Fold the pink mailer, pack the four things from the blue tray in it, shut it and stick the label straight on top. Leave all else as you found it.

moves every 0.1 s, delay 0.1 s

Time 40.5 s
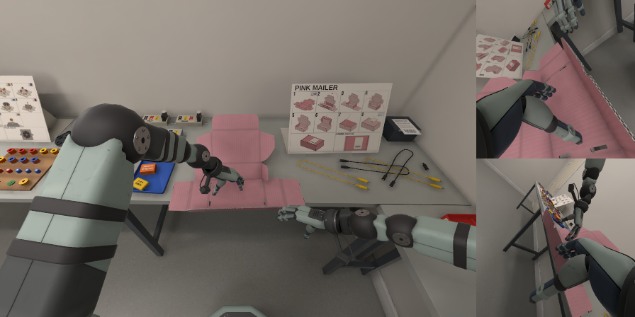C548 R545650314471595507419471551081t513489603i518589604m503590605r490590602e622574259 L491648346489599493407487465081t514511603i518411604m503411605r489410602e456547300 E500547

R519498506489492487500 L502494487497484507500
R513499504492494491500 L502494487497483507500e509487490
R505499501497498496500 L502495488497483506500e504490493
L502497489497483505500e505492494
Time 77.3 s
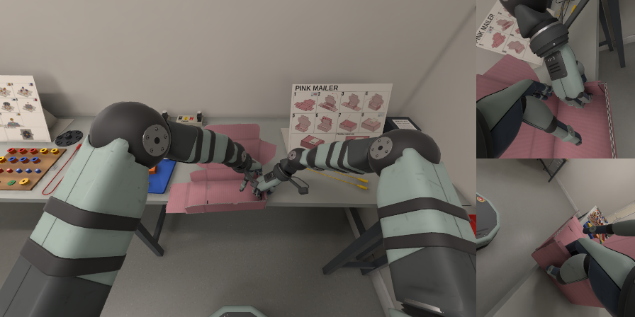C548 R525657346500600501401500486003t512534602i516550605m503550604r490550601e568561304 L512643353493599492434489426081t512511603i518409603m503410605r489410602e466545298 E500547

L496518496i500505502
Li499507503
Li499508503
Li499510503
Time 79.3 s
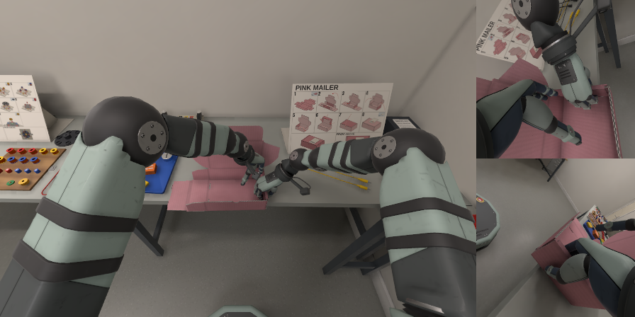C548 R526657345500600500401500488004t513533603i517551605m504550604r489549601e570560303 L513636353490599490430486430081t512511603i517418606m503410605r489410602e466542295 E500547

R511502497500503500500
R510502496500503500500t500509497i500492497m500495498
R506502497t500503499i500497499m500498499r500499500
Rt500499500i500501500m500501500r500501500
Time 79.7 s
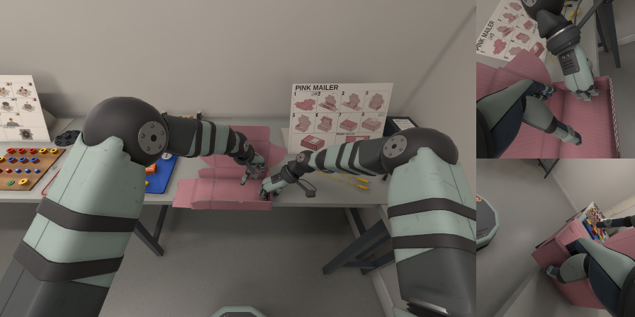C548 R530657344500600500400500493004t513533603i517551605m504550604r490549601e572559302 L513636353490599490430486430081t512511603i518412605m503410605r489410602e466542295 E500547

hold
Rt500499500i500501500m500501500r500502500
R500500499i500501500m500501500
Rt500497500i500503500m500503500r500503500
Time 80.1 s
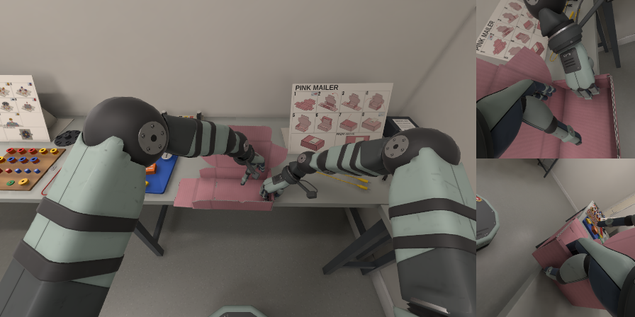C548 R531657343500600500400500493008t513531604i517552605m504551604r490550601e573559302 L513636353490599490430486430081t512511603i518411604m503410605r489410602e466542295 E500547

Rt500493500i500505500m500506500r500505500
Rt500492501m500506501
Ri500502500m500503501r500504501
L496499498500501500500
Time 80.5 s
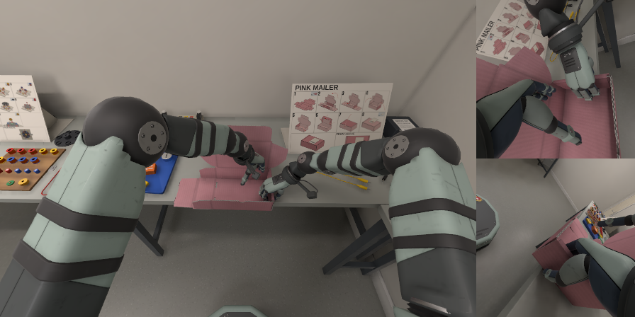C548 R531657343500600500400500493018t513526604i517557605m504556604r490555601e573559302 L513636353490599490430486430081t512511603i518411604m503410605r489410602e466542295 E500547

Ri500499500 L478497493500504499500
Rt500499500m500499500 L458496487501507499500
L448496484501508499500e461485498
R498496499t500498500i500501500m500501500r500501500 L447496484501509499500
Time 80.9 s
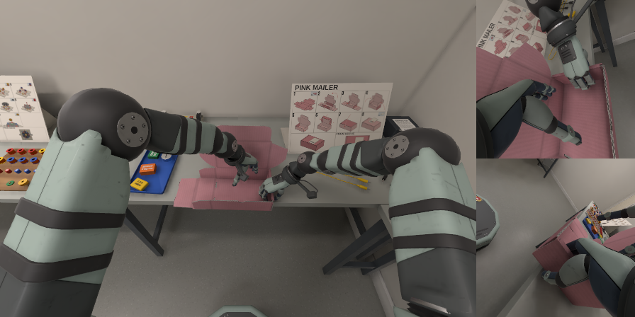C548 R531657343500600500400500493022t513523605i517557605m504557605r490557602e572559302 L503636351490599491426487434081t512511603i518411604m503410605r489410602e459538294 E500547

R499484499t500495500i500505500m500505500r500505500 L448497487501509499500
R500470499500501500500t500491500i500508500m500508500r500508500 L449499491501509499500
R499464500500502500500t500489500i500510500m500510500r500511500 L450502499500508499500
R496465501500504500500t500488500i500511500m500511500r500511500 L449506507500508499500
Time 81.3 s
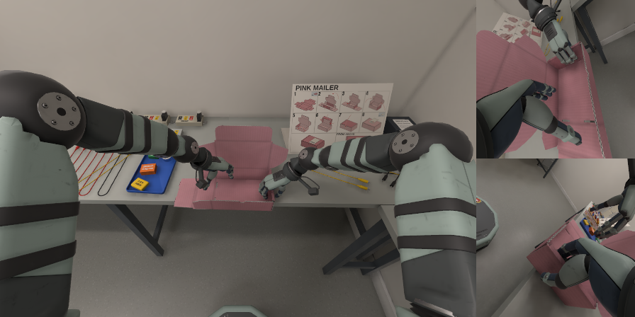C548 R531651343500600500400500494030t513518605i517561605m504561605r490561602e574554300 L481635345491599495418490444081t512511603i518411604m503410605r489410602e443533292 E500547

R489477503500510500500t500491500i500509500m500509500r500509500 L450509512501508498500
R484489505500516500500 L451510514501507498500
R482495506500518500500 L453512517500506499500
R482497506500518500500e496499500 L460515522500506500500
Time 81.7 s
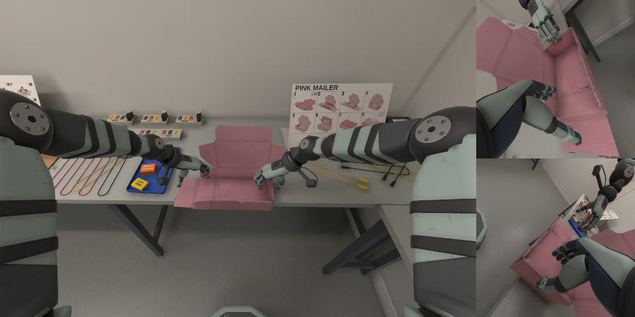C548 R527640345500600500400500509053t513507605i517572605m504572605r490573603e574546297 L459638351493600496411492454081t512511603i518411604m503410605r489410602e429539294 E500547

R483497506500518500500 L474522530501504500500
R483499506500518500500 L491527536
R482504506501518500500 L505527536
R484512505501517500500 L515523530
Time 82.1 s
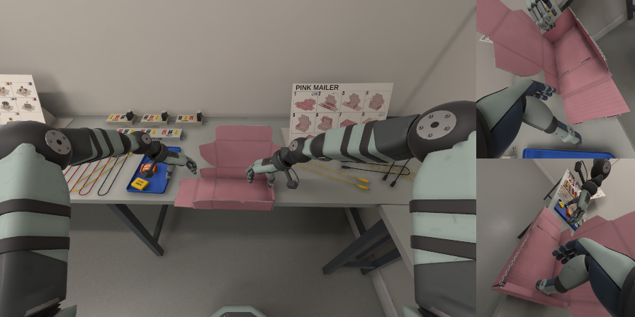C548 R519639349500600500407500536055t513506605i517573605m504573605r490573602e571544297 L448647364494600497409493460081t512511603i518411604m503410605r489410602e424557301 E500547

R490525503500511500500 L524517519
R496536500500505500500 L529510509
R500538499 L521504502
R501535498
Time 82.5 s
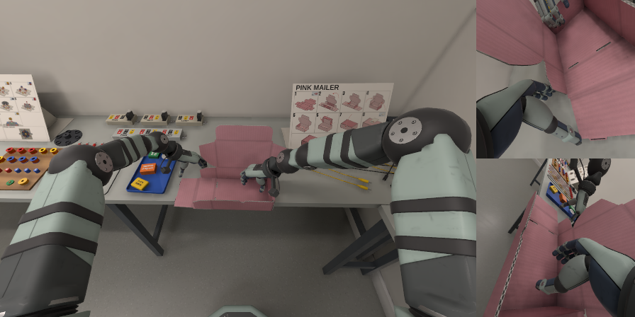C548 R514650350500600500414500552055t513506605i517573605m504573605r490573602e566551300 L456656373493600497409493460081t512511603i518411604m503410605r489410602e431571305 E500547

R500527498
R500518499
R501513498
hold
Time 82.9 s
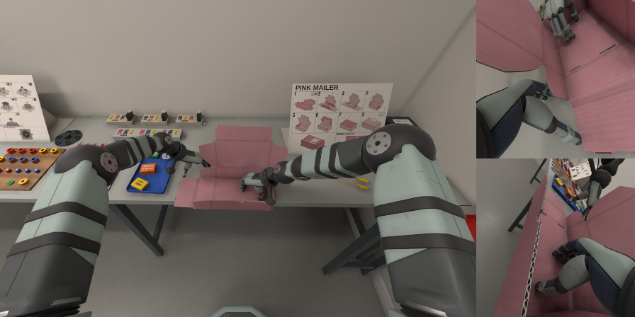C548 R514660351500600501415499552057t513503604i517571605m504573605r490573602e565559304 L458656373493600498409493460081t512511603i518411604m503410605r489410602e432571306 E500547

R503513497499500500500t500504500i501503500m500501501
R503513497t500505500
hold
Rt499506500i501504500
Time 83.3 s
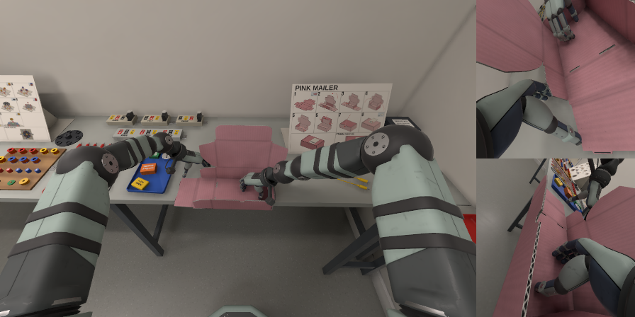C548 R513660352499600501415499552057t513502604i518571605m504572605r490573602e564559305 L458656374493600497409493460081t512511603i518411604m503410605r489410602e432572307 E500547

Rt499507500m499502501 L500500501
Rt499508501i501505500 L501500502
hold
Rt499509501
Rm499502501
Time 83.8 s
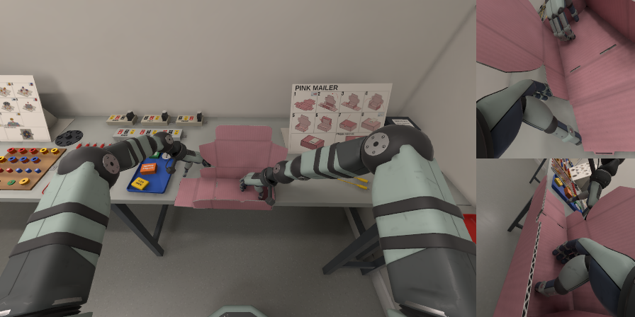C548 R513660352499600501415499552059t513502604i518575605m504573605r490573602e564559305 L458656374493600497409493460081t512511603i518411604m503410605r489410602e432573307 E500547

Rt500507500i499499500m499501501
Rt500509500i499496500m500499500 L498500494
Rt500514500i499492500m500497500 L493498481500501500500
Rt501517500i499491500 L494497472
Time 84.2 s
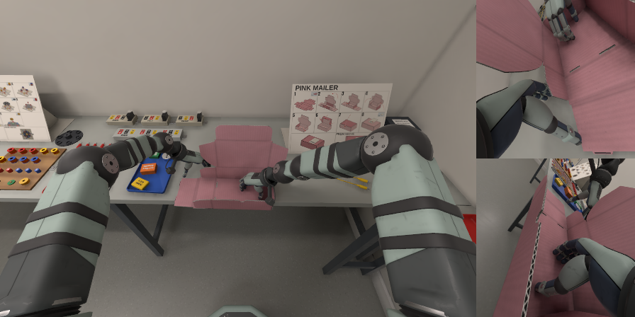C548 R513660352500600501415499552059t513502604i518575605m503572604r490573602e564559305 L458656373493600497409493460081t512511603i518411604m503410605r489410602e432571307 E500547

Rt500515500i499492500 L502497470
Rt500513500i500494500 L513498473499501500500
R504513497t500512501m500499501 L523499477
Rt500510501i500496501 L528500481
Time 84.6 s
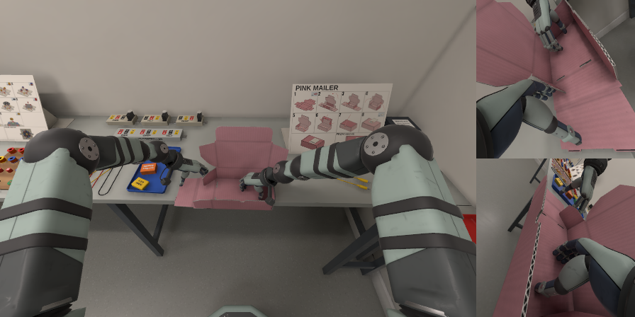C548 R513660352500600501415499552059t513501604i518574605m503572604r490573602e565559305 L459655361494600498408493461081t512511603i517411604m503410605r489410602e431559304 E500547

Rt500509501i500497501m500500501 L530500484i501499500
Rt500508500 L530501490
Rt500512500i500496500m500499500 L530502498
Rt500516500i500493500m500498500 L526502507
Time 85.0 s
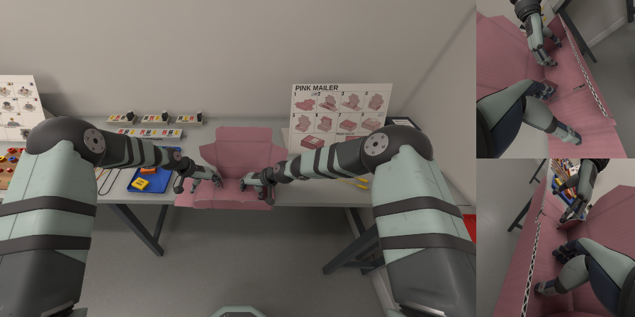C548 R513660352499600501415499552058t513501604i518573605m503571605r490573602e565559305 L471655354493600497408493461081t512511603i518411604m503411605r489410602e437554304 E500547

Ri500494500 L518502514
Rt500514500i500495500m500499500 L511501513
Rt500512500 L504501507
Ri500496500 Lr499498499
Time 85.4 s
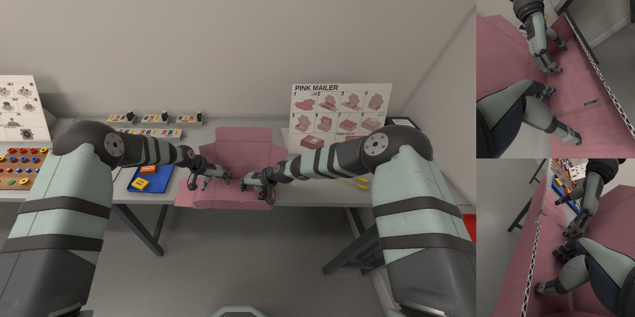C548 R513660352499600501415499552058t513502604i518573605m504572605r490573602e564559305 L479656358493600497408493461081t512511603i518411604m503410605r490412603e442558305 E500547

Rt500510500 Lr498497499
Ri500497500 Lr498496499
Rt500508500m500500501
Rt500507500i500498500 L494499497r498495499
L484498487e485490496
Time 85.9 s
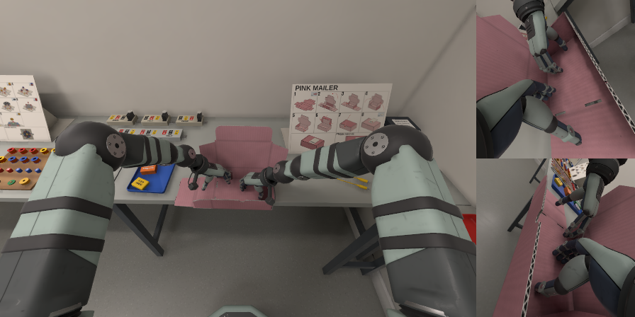C548 R513660352499600501415499552058t513502604i518574605m504572605r490573602e564560305 L479656358494600497408493461081t512511603i518411604m503410605r490411603e442558306 E500547

Rt500506500 L474498488r498498499
Rt500505500i499499500 L469498500
Rm500501500 L466499506500500499500
L465499502501500498500r501502500
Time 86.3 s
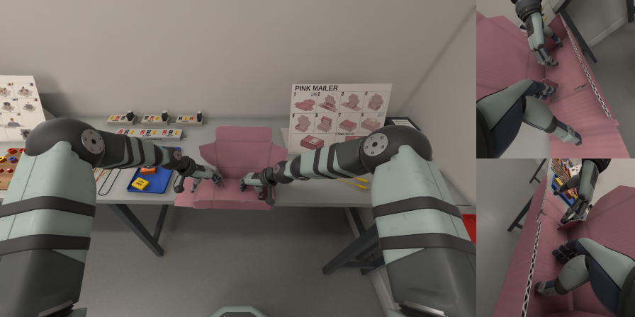C548 R513660352499600501415499552058t513502604i518574605m504572605r490573602e564560305 L468655356494600498408493461081t512511603i518411604m503410605r488408601e435555304 E500547

L464499490501500497500
Rt500504501 L464498474502500494500r501502501
L466497463503500493500r501501501
L470498457503500493500
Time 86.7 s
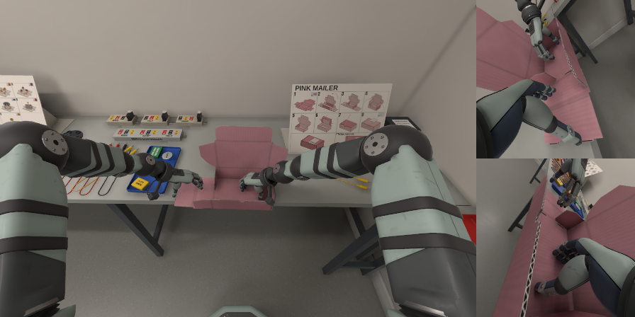C548 R513660352500600501415499552059t513502604i518574605m504572604r490573602e564560305 L452654348501600500408501461081t512511603i518411604m503410605r489410602e423554300 E500547

Rt500506501 L480501453502500495500
Rt500510501i500497501m500499501 L492505451
Rt500513500i500496500 L507507458
Rt501515500i500494501m500498501 L522507473
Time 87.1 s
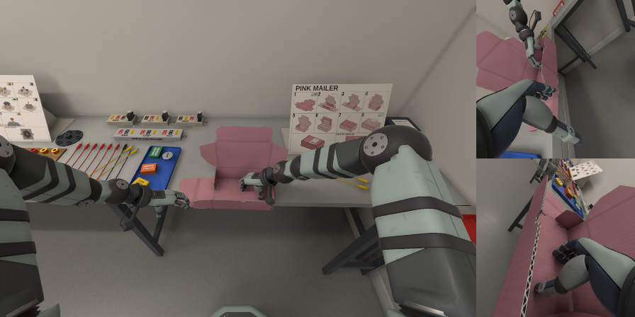C548 R514660352500600501415499552059t513501604i517573605m504572605r490573602e565560305 L446655328507600503408508461081t512511603i518411604m503410605r490410602e412548292 E500547

Rt501518499i500492500m500497500 L528507490
Ri500493500 L527506503
Rt501514500i500495500 L520503516
Rt500509500i500497500m499500500 L511500527
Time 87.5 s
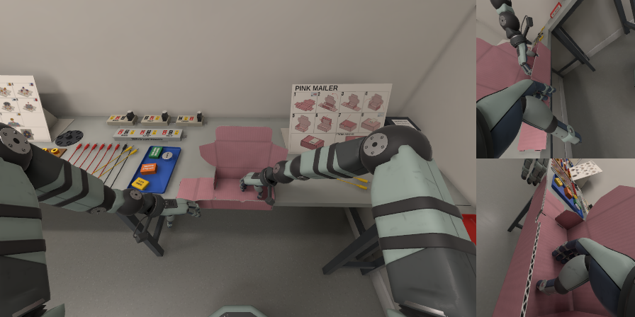C548 R513660352499600501415499552052t512507604i518571605m504570605r490573602e564560305 L456658325507600503408507461081t512511603i518411604m503410605r490410602e416549295 E500547

Rt500505500i500498500m500501500 L508498532
Rt500502500i500499500m500502500 L511497534
Rt501501500 L518498530
Ri500501500 L524498523
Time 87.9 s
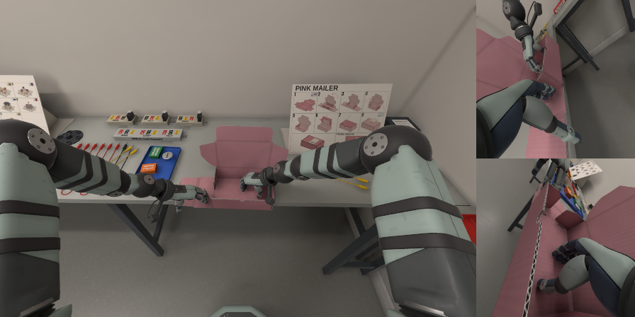C548 R513660353500600501415499552050t512508604i518571605m504571605r490573602e565560305 L461657338506600503408507461081t512511603i518411604m504411605r490411603e421552298 E500547

Rt500500501 L527499511
L529500496
Rm500502501 L525501484
Rt500499501 L518501481i500497499
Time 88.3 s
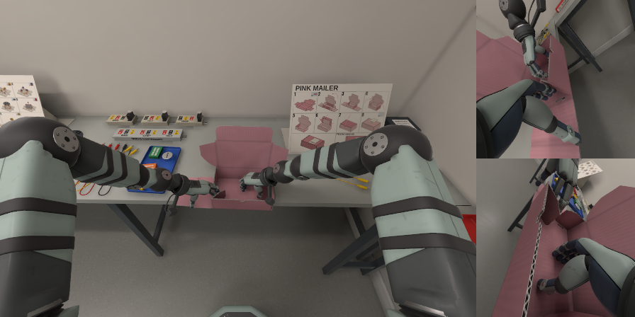C548 R513660352500600501415499552051t512508604i518571605m504571605r490573602e564560305 L472657340506600503408507461081t512511603i517413605m503410605r490410602e428553301 E500547

L510501485i501497499
L505501492
Ri500502500
hold
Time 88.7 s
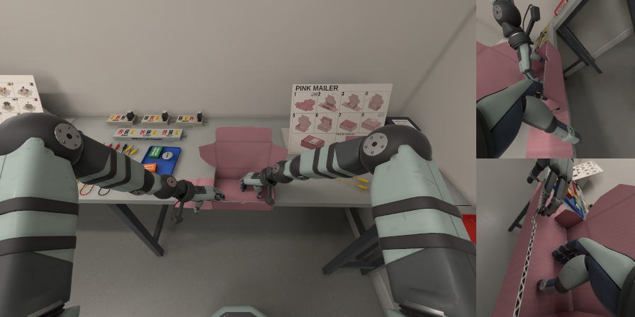C548 R513660352500600501414500552051t512507604i518570605m504570605r490573602e564559305 L476657336507600503408507460081t512511603i517410604m503410605r490410602e430551301 E500547

hold
Li502499500
L498501504
L491500513
L484499519i501500500
L479500517
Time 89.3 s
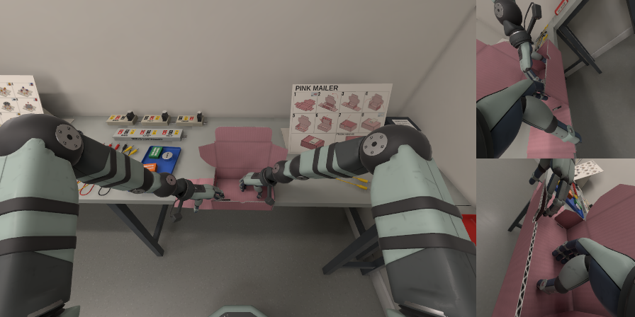C548 R513660352500600501414500552052t512507604i518572605m504571605r490573602e564559305 L474657338507600503408507461081t512511603i518410604m503410605r490410602e429552301 E500547

L475500510i500501500
L474500502i499500500
L480500497
L492500498
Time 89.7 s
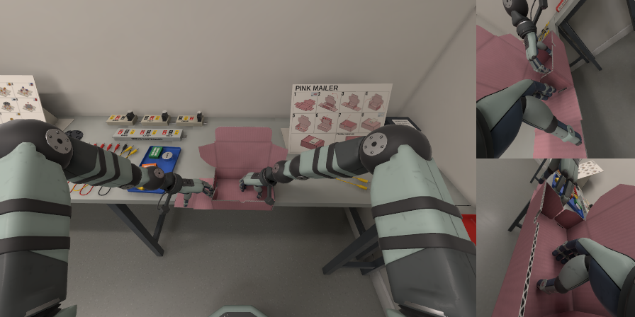C548 R513660352500600501414500552052t512507604i518572605m504571605r490573602e564559305 L463657342507600503408507461081t512511603i518412605m503410605r490410602e424553300 E500547

L499500500
hold
hold
hold
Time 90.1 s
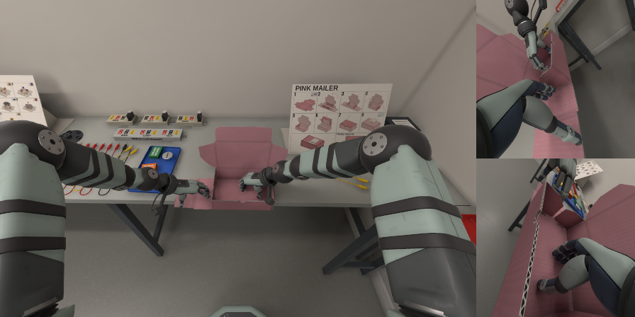C548 R513660352500600501415500552052t512507604i518572605m504571605r490573602e564559305 L461657342507600503408507461081t512511603i518411604m503410605r490410602e423553300 E500547

hold
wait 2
L498497495503494496500t500497501i500503501m500504500r500503500
L494494490505489492500t500493501i500507501m500508500r500507500e474500488
L492493488506487490500t500490501i500510501m500510500r500509500
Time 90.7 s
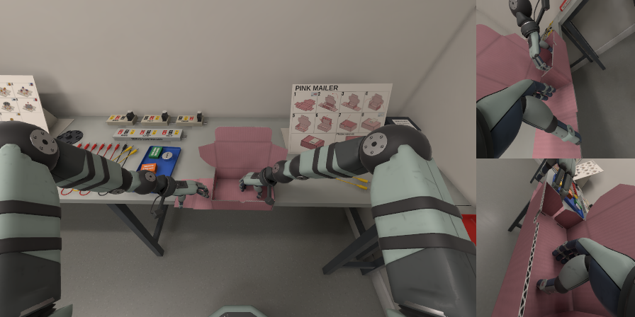C548 R513660352500600501414500552052t512507604i518572605m504571605r490573602e564559305 L460656340510599506411512456081t512510604i518412605m503412605r490412603e421552299 E500547

L492493488507487490500t500489500i500510500m500511500r500510500
L492495489507487490500t500489500i500510500m500511500r500511500
L493498490508487490500t500489500i500510500m500511500r500511500
L493501491509488490500t500489500i500511500m500511500r500511500
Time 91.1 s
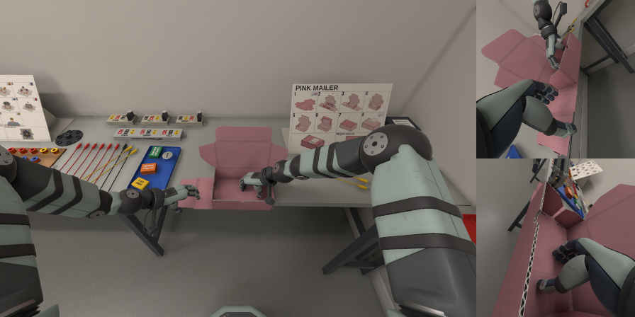C548 R513659352500600501415500552052t512507604i518572605m504571605r490573602e564559305 L457653336523595520425531442058t513496604i517426605m504426605r490425603e408554292 E500547

L493503493509489490500t500489500i500511500m500511500r500511500
L493505495510489491500t500495500i500502500m500501500r500506500
L493508496511489491500t501483497i500508499m500504499r500505500
L493510497511490491500t500501500i500503500m500502500
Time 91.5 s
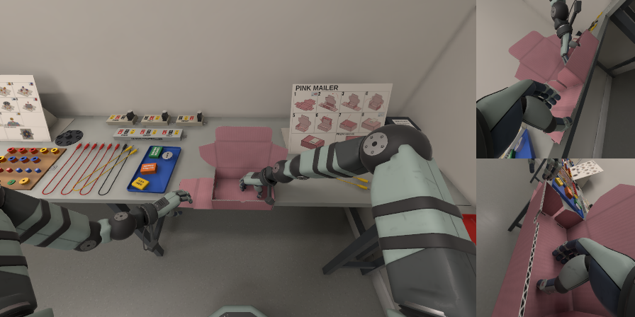C548 R513659352500600501415500552052t512507604i518572605m504571605r490573602e564559305 L454654333532587539442550436038t513485604i517435605m504435605r490436603e397566287 E500547

L494511498511490491500t500499500m500504500
L494512499512490491500t500494499i500505499m500502500e493548489
L493513499512490491500t502478494i500512497m500505499e496550486
L493513499512490491500t500500501i500501500m500501500e501549486
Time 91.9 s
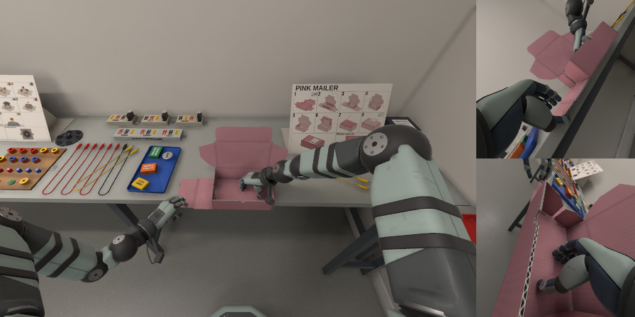C548 R513660352500600501415500552052t512507604i518572605m504571605r490573602e564559305 L451659333535573558460568439025t513478603i517442605m504439605r490439603e392586283 E500547

L494512498511491492500t500508502i500495501e505545487
L497508498507495495500t499513503e504528491
hold
hold
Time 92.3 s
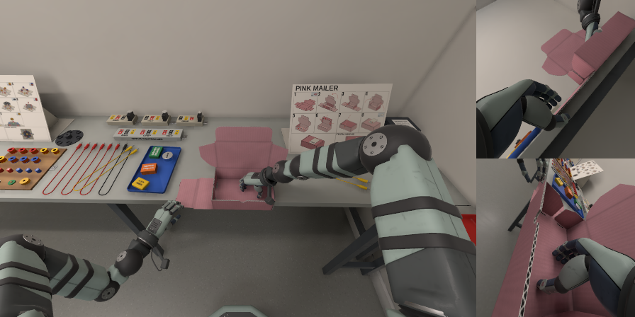C548 R513660353500600501415500552052t512507604i518572605m504571605r490573602e564559305 L448662333535561571473579445028t513480604i517440605m504440605r490439603e393603278 E500547

hold
L502500511e500500500
L502500521e500500500
L501499524e499500499
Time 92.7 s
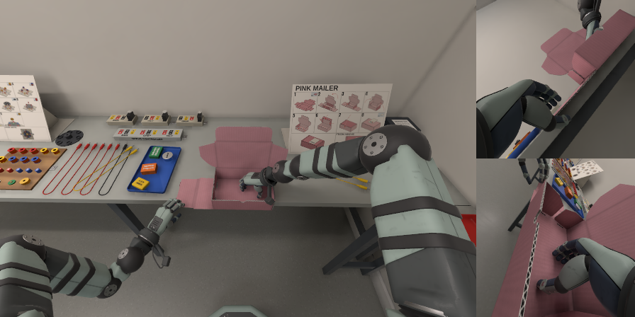C548 R513660353500600501415500552052t512507604i518572605m504571605r490573602e564560305 L448662336536561571473579445030t513482605i517439605m504440605r490439603e393604278 E500547

L502495521t500501500i500499500m500499500e498497499
L502484513500501500500e493487498
L503473506499503501500t500502500i500499500m500498500r500499500e488477496
L506469504499506501500t500503500i500498500m500497500r500497500
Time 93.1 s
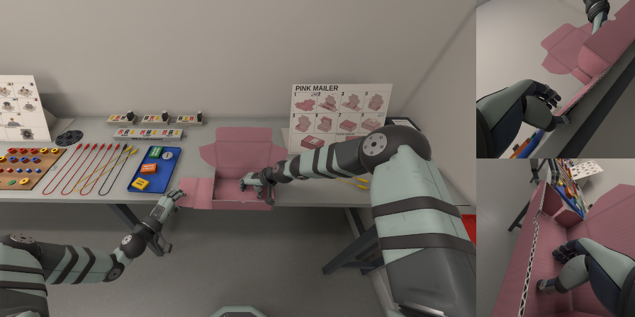C548 R513660352500600501415500552052t512507604i518572605m504571605r490573602e564560305 L449658343536562570472579445031t513483605i518439605m504439605r490439603e392602277 E500547

L508470504499509501500m500498500r500498500
L512473505499510501500t500504500i500496500m500496500r500496500
L515472507499511501500t500502500i500498500m500498500r500498500
L518474506498512501500t500504499i500495500m500496500r500495500
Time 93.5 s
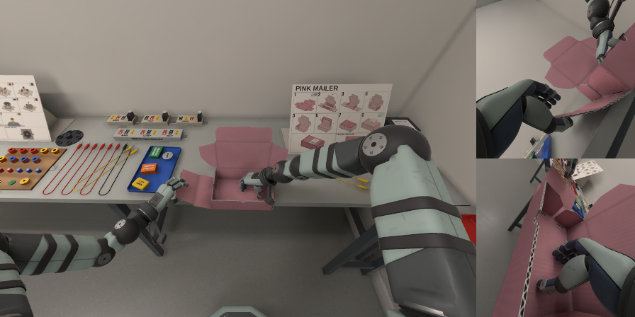C548 R513660353500600501415500552052t512507604i518572605m504571605r490573602e564560305 L453645345544563564464578449040t513488605i518436605m503435605r490435603e387590276 E500547

L520475506498512501500t500501499i500498500m500498500r500498500
L523477504499514501500t500503500i500495500m500496500r500495500
L526479502499516501500t500501500i500498500m500498500r500498500
L528483502499515501500t500503500i500495500m500495500r500495500
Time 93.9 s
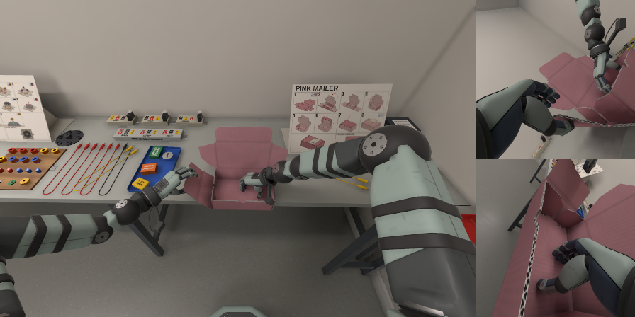C548 R513660353500600501415500552052t512507604i518572605m504571605r490573602e564560305 L462634346555565552453576456049t512493604i518432605m503432605r490431603e387581277 E500547

L531485502499514501500t501500500i500498500m500498500r500498500
L532487501499512501500t501503500i500495500m500495500r500495500
L530490501499509501500
L519494501
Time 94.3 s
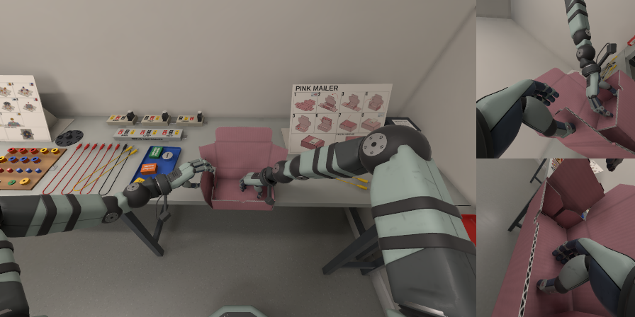C548 R513660352500600501415500552052t512507604i518572605m504571605r490573602e564560305 L475628346563567540444575465057t512497604i518427605m503427605r490427603e392575283 E500547

L504498499500502500500t501500501
L481499496499504502500e488500487
L461501493498506503500t501499501e481496476
L453507491498507503500t501498500
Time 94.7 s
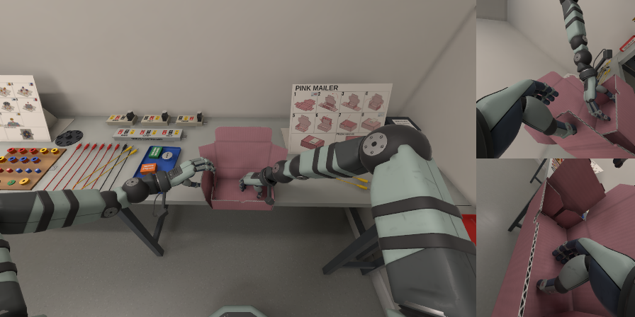C548 R513660352500600501415500552052t512507604i518572605m504571605r490573602e564559305 L472627345564568535440573468060t512499605i518426605m503426605r490425603e391573283 E500547

L455514491498507504500
L457519493498506504500t500498500
L458522493499506504500
L462526492499505503500
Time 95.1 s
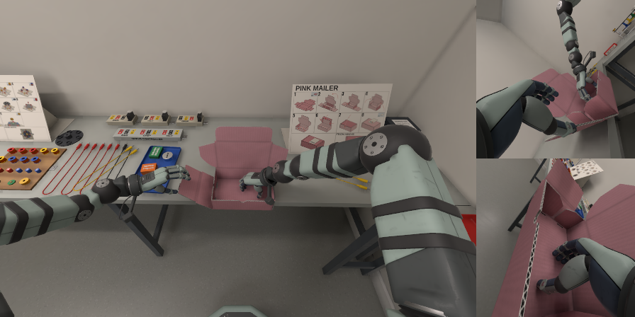C548 R513660352500600501415500552052t512507604i518572605m504571605r490573602e564559305 L452634341564573527433569472058t513496605i518426605m503426605r490425603e386574275 E500547

L466528492499504502500
L470531492499504502500
L475531492499503502500
L486519495
